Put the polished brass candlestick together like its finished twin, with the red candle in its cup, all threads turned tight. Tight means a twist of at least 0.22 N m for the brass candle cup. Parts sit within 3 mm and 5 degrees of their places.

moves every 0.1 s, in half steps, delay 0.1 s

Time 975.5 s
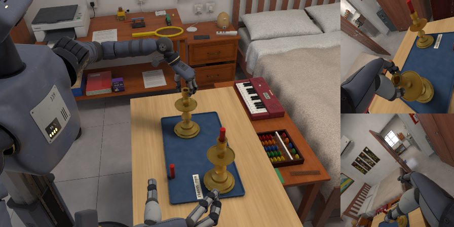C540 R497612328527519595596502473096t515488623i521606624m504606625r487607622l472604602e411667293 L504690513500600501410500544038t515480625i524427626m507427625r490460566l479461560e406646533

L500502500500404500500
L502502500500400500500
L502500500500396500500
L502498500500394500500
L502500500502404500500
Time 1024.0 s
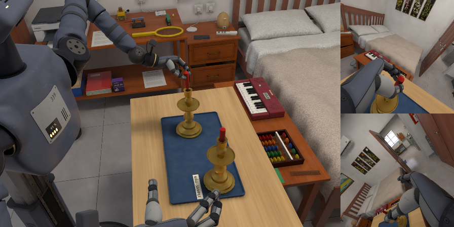C540 R497612328527519595596502473096t515488623i521606624m504606625r487607622l472604602e411667293 L505669513566557452441500419014t515470624i524441626m507440625r490458556l478458551e403590538

hold
hold
hold
L500500498
hold
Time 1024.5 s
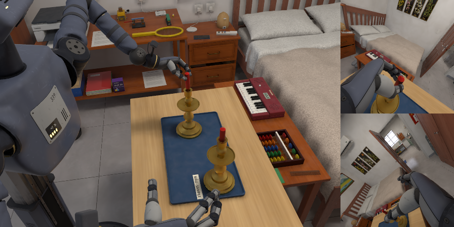C540 R497612328527519595596502473096t515488623i521606624m504606625r487607622l472604602e411667293 L506670514567558453442500418014t515470624i524441626m507440625r490458556l478458551e404592539

hold
L500500498
hold
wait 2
L500502502500500502500
L500506502501500504500
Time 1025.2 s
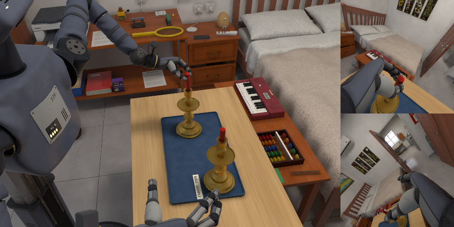C540 R497612328527519595596502473096t515488623i521606624m504606625r487607622l472604602e411667293 L506670513567558453442500418014t515470624i524441626m507440625r490458556l478458551e405592539

L500508502503500507500
L500510502
L502512502
L502512500
L500510500
